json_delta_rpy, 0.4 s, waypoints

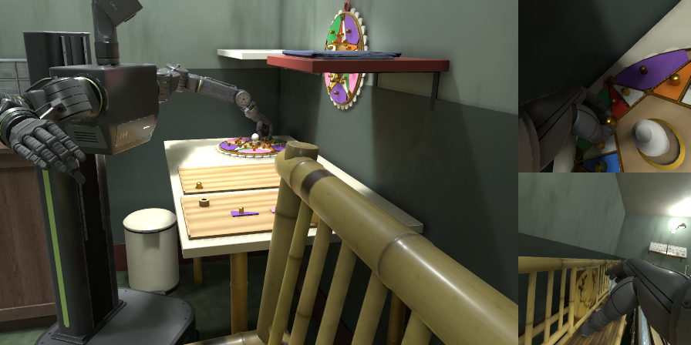R 389 -576 259, 72 1 -69, 53 -65 54, 81, tips 13 -10 103, 18 89 104, 3 90 105, -11 90 102, -24 88 86. L 305 711 34, 0 0 -100, -86 -52 0, 10, tips 13 -27 104, 20 -50 105, 5 -49 104, -9 -35 51, -18 -33 47. Base. Camera 815 -1084 437, -27 92 -29, 96 29 1

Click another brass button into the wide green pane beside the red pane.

{"right": {"position": {"x": -0.3, "y": -0.6, "z": -0.3}, "index": {"index_x": 0.0, "index_y": -0.1, "index_z": 0.0}, "middle": {"middle_x": 0.0, "middle_y": -0.1, "middle_z": 0.0}, "ring": {"ring_x": 0.0, "ring_y": -0.1, "ring_z": 0.0}}, "left": {"position": {"x": -0.5, "y": -0.7, "z": -7.4}, "rotation": {"roll": 0.0, "pitch": 0.1, "yaw": 0.0}, "grip": 0.00, "thumb": {"thumb_x": 1.6, "thumb_y": -4.3, "thumb_z": -1.0}, "index": {"index_x": -0.1, "index_y": 2.2, "index_z": -0.5}, "middle": {"middle_x": 0.0, "middle_y": 1.4, "middle_z": -0.3}, "ring": {"ring_x": -0.1, "ring_y": -0.2, "ring_z": -0.2}, "little": {"little_x": 0.3, "little_y": 0.1, "little_z": 0.4}}}
